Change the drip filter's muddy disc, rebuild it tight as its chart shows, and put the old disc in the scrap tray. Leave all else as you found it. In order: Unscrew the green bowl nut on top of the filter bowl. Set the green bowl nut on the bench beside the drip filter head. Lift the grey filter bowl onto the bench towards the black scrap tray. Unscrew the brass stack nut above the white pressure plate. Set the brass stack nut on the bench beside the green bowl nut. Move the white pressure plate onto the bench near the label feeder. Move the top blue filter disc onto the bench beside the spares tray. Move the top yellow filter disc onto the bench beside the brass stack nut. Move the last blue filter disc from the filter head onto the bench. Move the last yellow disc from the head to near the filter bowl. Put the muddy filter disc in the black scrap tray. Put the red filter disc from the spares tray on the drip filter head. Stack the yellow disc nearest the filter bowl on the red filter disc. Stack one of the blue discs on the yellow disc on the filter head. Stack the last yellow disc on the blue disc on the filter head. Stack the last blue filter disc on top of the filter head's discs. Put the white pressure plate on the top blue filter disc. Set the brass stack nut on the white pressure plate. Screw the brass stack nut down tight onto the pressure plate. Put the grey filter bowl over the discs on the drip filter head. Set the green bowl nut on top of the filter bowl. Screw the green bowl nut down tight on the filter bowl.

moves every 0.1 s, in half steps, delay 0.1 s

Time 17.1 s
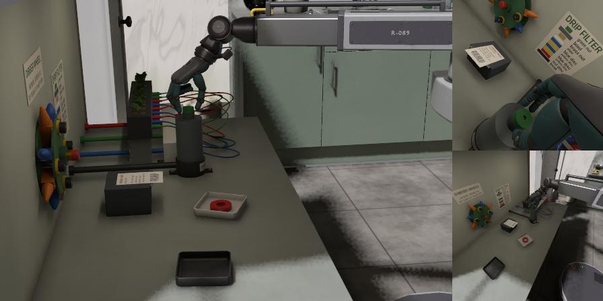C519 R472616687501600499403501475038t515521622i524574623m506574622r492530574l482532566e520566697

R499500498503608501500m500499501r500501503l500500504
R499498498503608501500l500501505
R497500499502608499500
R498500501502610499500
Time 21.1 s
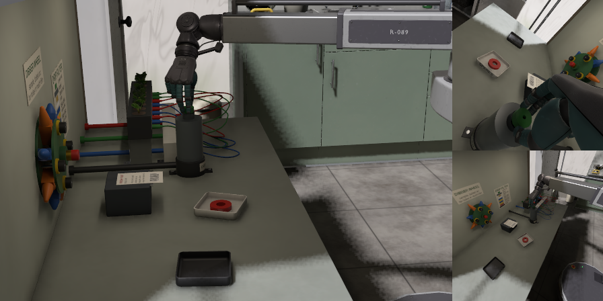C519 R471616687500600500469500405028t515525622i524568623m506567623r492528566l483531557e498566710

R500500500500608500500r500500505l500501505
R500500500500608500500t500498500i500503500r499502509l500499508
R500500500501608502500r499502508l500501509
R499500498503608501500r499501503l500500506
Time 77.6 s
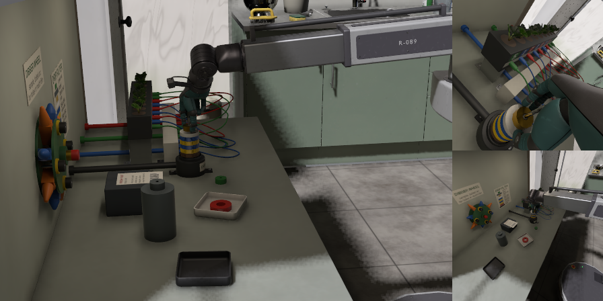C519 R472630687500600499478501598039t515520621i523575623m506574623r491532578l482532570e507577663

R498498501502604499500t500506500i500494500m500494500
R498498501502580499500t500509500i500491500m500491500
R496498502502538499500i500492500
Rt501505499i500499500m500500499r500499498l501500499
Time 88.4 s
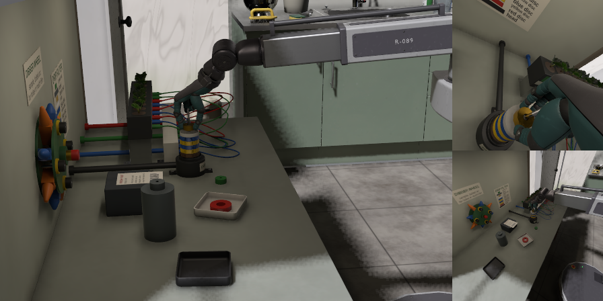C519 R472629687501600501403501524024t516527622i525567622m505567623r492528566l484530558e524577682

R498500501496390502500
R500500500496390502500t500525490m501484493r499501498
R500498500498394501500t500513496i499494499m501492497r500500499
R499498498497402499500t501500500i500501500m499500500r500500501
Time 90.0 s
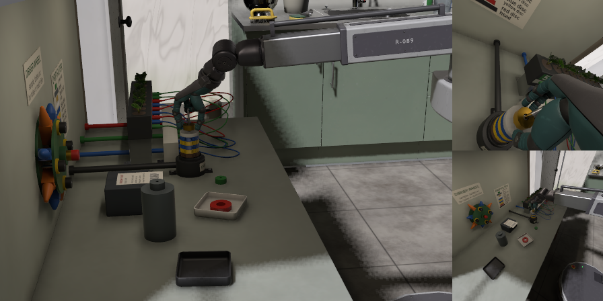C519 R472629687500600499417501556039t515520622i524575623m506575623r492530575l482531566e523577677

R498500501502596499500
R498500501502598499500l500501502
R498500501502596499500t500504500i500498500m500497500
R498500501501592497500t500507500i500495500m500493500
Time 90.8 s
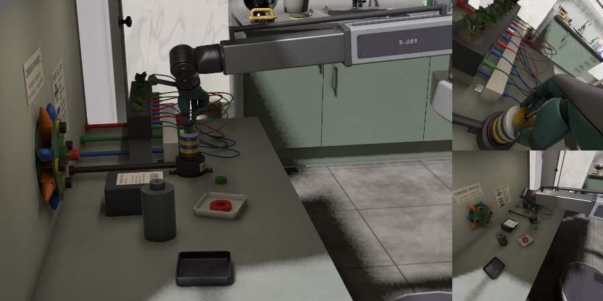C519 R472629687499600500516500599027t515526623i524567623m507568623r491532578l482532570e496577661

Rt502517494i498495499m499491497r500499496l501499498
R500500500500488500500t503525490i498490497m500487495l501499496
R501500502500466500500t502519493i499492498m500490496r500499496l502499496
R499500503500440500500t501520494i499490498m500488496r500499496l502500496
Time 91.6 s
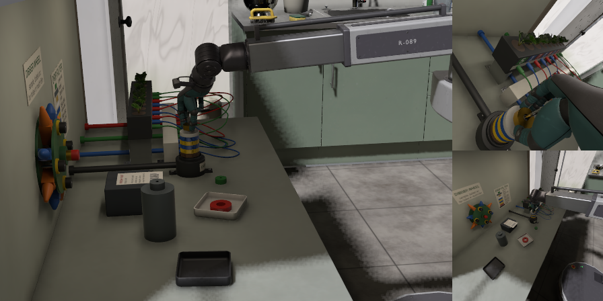C519 R472629687501600500445500584024t516527622i524566623m506567623r491530572l484531562e512577665

R500500500498390501500r500499496
R500500500498392501500r500499496
R499500503499392503500r500500496l500501499
R499500503496390502500r500500496l500501499
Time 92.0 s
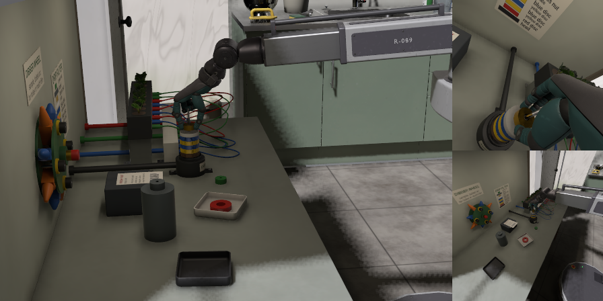C519 R472629687501600501401501517024t516528622i524567623m505567623r492528568l483530558e523577681

R498500501496390502500
R497498499496400502500r500500496
R499498498497416499500
R500498500497436499500
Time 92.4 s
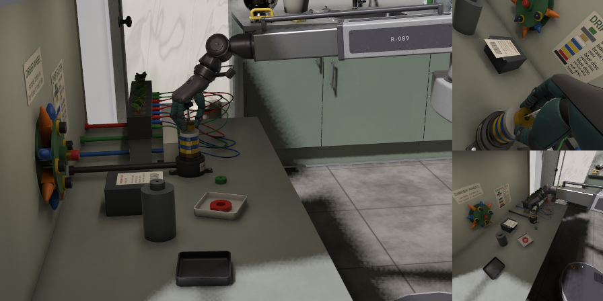C519 R472629687500600501417500444024t516528622i524567623m505567623r492529565l483531557e518577699

R497496499497454499500
R498494501497472499500
R498496501497488499500
hold
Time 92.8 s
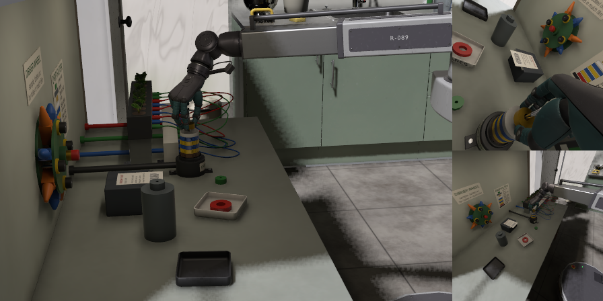C519 R472628687499600500438500422024t516528622i524567623m505567623r492529564l483531557e511577706

hold
R499484498t500527489l501500500
R499466498
R500446500
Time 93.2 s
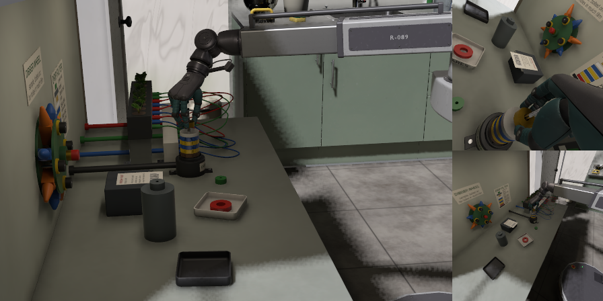C519 R472626687500600500438500422024t515528622i524566623m505567623r492529564l483531556e510576706

R500434500
R500428500
R503432501
R513456500502502499500
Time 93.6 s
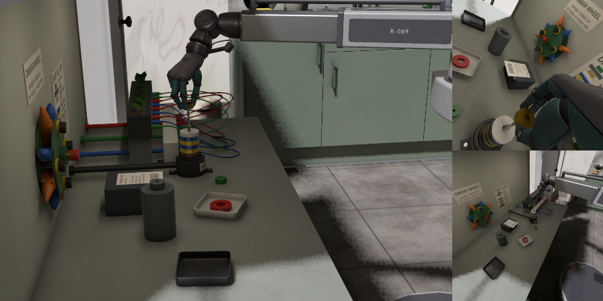C519 R472610687500600500438500422024t514528622i524566623m505568623r492529564l483531556e511561706

R524484499500504500500
R539518498500506500500
R549546500500506500500
R558572500499510498500
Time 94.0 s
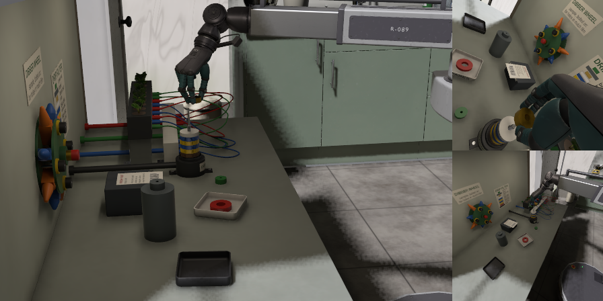C519 R479611687500600500435500424024t514528622i524566623m505568623r492529564l483531556e517560705

R564592500499512498500
R566604499500514500500
R562608499500514500500t503526490i498488497m500483493
R551608499500514500500
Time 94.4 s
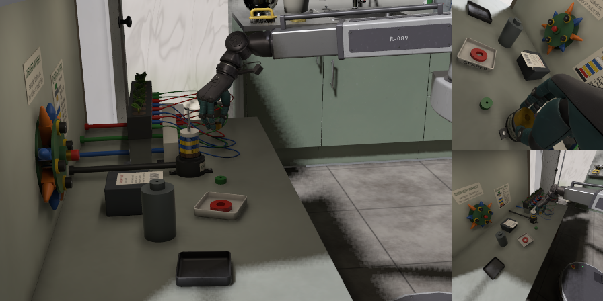C519 R493632686500600500428500430024t514528622i524566623m505568623r492529564l483531556e532577703

R540604500502512499500
R525588501502508499500
R511570499500504500500
R504552498500502500500
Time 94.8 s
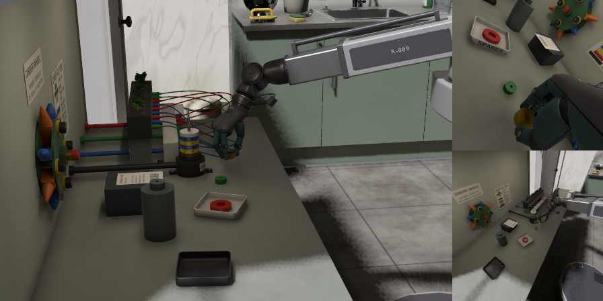C519 R500652686500600500423500436024t514528622i523566623m506567623r492529564l483531556e542595702

R500538500
R500526500
R498518501t502520493i499491498m500488495l500500501
R498510501t500507498i500497499m500496498r500500499l500500501
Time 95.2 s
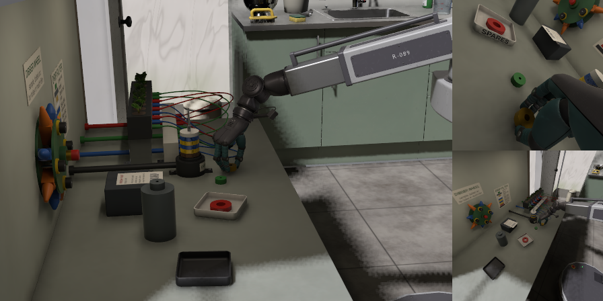C519 R500660686500600500423500436024t514528622i523566623m506567623r492529564l483531556e543603701

R500506500t500499500i500501500m500501500r500500501l501500500
R500502500r500500501l501500500
Rt500499500i499500500r500500499
Rt500499500i500501500m500501500r500500499
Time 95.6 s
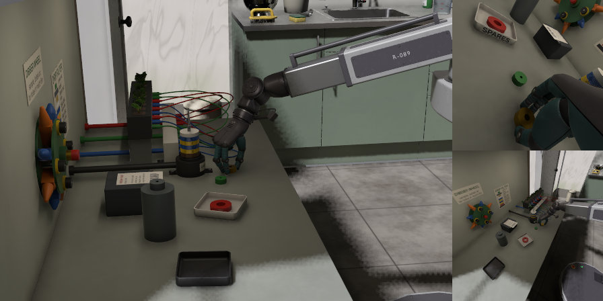C519 R500661686500600500423500436027t514526622i524568623m506569623r492529565l483531556e542604701

Rt500497500i500503500m500503500
Rt500492500i500507500m500507500r500500503l500499503
Rt501488500i500510500m500511499r500499505l499500509
Rt501487500i500509500m501512499r499502509l500500507
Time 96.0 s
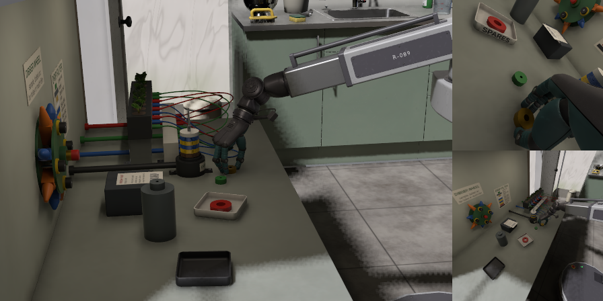C519 R500661686500600500423500436040t514520622i524575623m506575623r492528567l483530559e542604701

Rt501489500i500504500l500502510
R500498500t501491500i500503500m501502500r500501504
R500482500t500490500i500505500m500502501r500501503l500501505
R498462501500502500500t500493500i500508500m500505501r500501503
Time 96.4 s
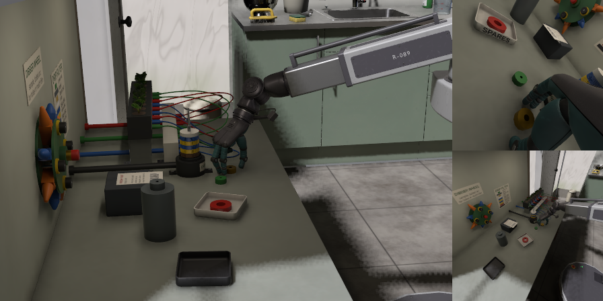C519 R501661686500600500423500436057t515509622i524580623m507583622r492530575l482531567e543604701

R498438501500510500500t500498500i500508500m500506500l500501502
R499414498500518500500t500501500i500505500l500501502
R498392496500528500500m500502500l500501502
R494382496500536500500
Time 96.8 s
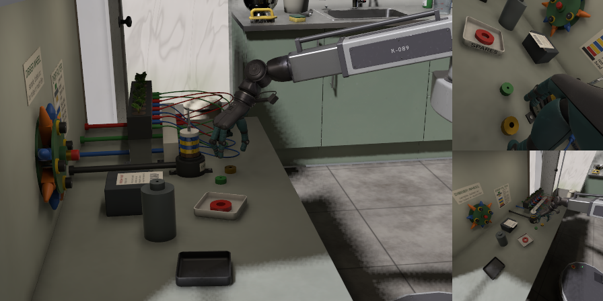C519 R501642686500600500415500447067t515506622i524589623m507588623r492531578l482532570e546587699

R485384496500538500500
R476394496500538500500
R466410499500536500500
R455420500500536500500
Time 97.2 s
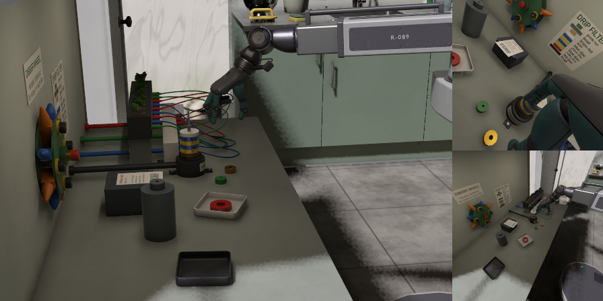C519 R497621686500600500405500470067t515506622i524589623m507589623r492531578l482532570e547572694

R436420502500538500500
R421426503500538500500
R418446505500534500500
R424476504501528502500
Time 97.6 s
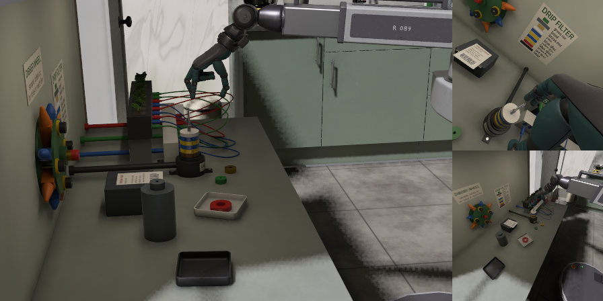C519 R481604686501600500400501500067t515506622i524589623m507589623r492531578l482532570e533555687

R442514504501522502500
R462546503500516500500
R480572501500510500500
R493584499501506502500
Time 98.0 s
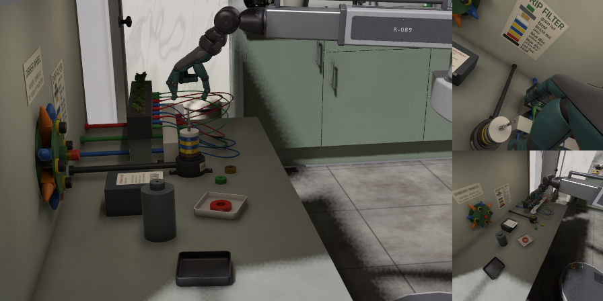C519 R472609687501600500401501512067t515506622i524589623m507589623r492531578l482532570e525559685

R500586500
R501578502
R501562502
R500546500t500501500m500498500
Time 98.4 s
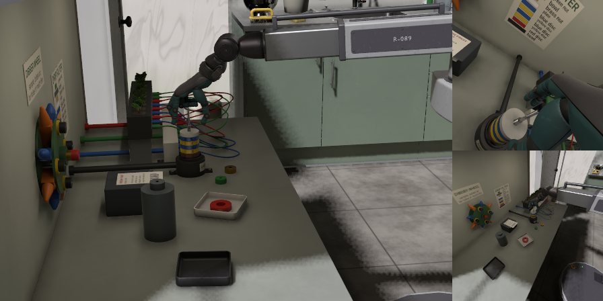C519 R472628687500600500401500514067t515506622i524589623m507589623r492531578l482532570e524576685

R500530500t500505500i500496500m500494500
R498520501t500508500i500493500m500491500
Rt500510500i500490500m500489500
Rt500509500i500489500m500489500
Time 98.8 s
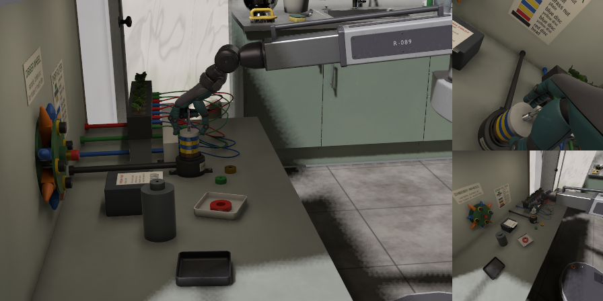C519 R472633687500600500401500514053t515513622i524582623m507580623r492531578l482532570e524581685

R500500500i500494500m500495500
Rt500494500i500501500m500499500
Rt500501500i500498500m500496499r500500498l501500500
Rt501509499i499494500m499492498r500499496l501499496
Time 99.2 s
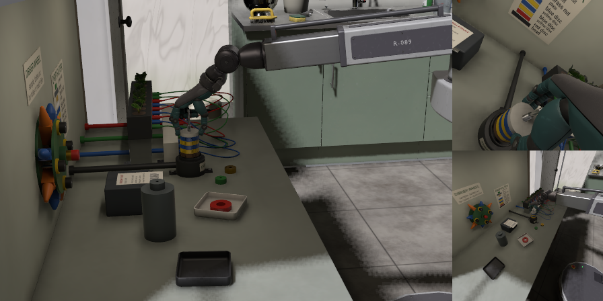C519 R472633687500600500401500514050t515513622i524579623m507577623r492531578l482532570e524580685

Rt501516497i499491499m499489497l502499496
Rr500499496l502499496
R500490500t501516497i499488499m500486497r500499496l502499496
R500474500r500499496l501499496
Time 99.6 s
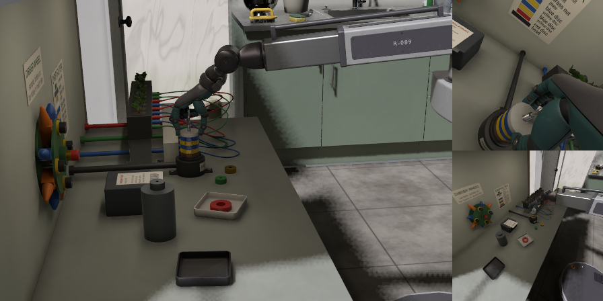C519 R472633687500600500401500514045t516516622i523577623m506576623r492530574l483531565e524581685

R500454500m500487497r500499496l501499496
R500436500r500499496l501499496
R502426499t500517497r500499496
R500424500t500518496i500491499m500489497r500499496l500500498
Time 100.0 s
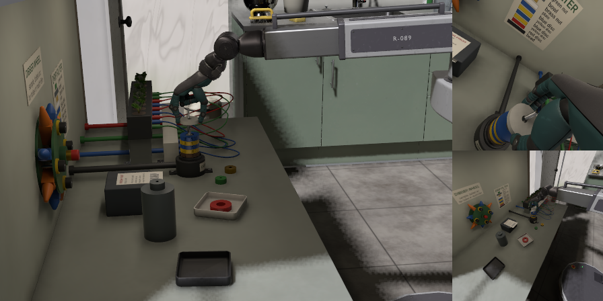C519 R472620687500600500401500514045t515515622i523576623m506574623r492529570l484530560e525569685

R499430498r500499496
R497438495
R495462480t501519496r500500496l500501499
R492490466
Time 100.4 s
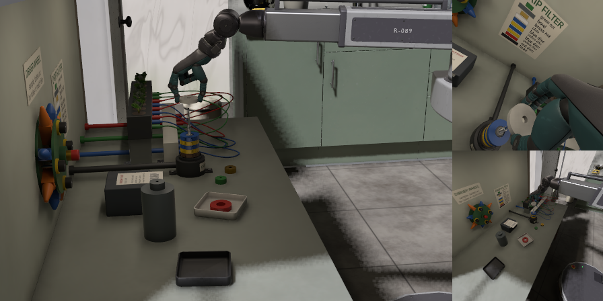C519 R472608686500600500401500514045t515515622i524575623m507574623r492528567l483530558e524560684

R490522452
R486550440
R483574435
R483590430
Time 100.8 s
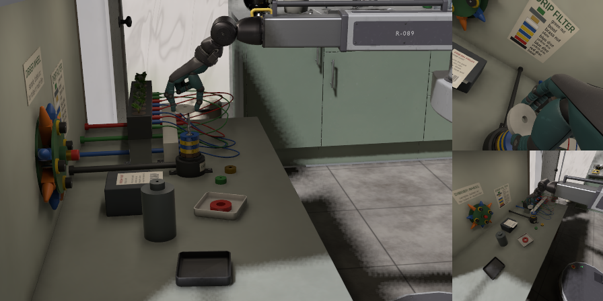C519 R469614674500600500401500514045t515515622i524575623m507574623r492528565l483531557e522563676

R485602434
R489608441
R491608455
R493604468t502519496r500501498
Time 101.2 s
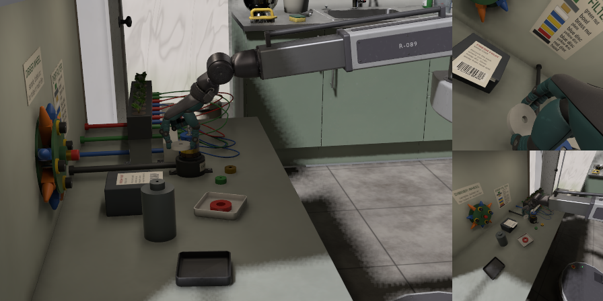C519 R467637660500600500401500514045t515515622i524575623m507574623r492528565l483531557e519581663

R496590482
R498572492
R499556498
R500540500
